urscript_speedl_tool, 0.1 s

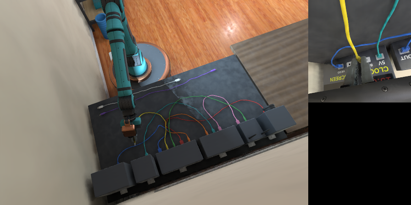R -228 1063 221, 8 65 -76, 99 0 11, 8. Camera 1133, -10 92 38, 99 11 0

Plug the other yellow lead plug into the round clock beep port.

speedl(in_tool([-0.071, -0.004, 0.131, -0.33, -0.02, -0.26]), a=5)
rq_move(255)
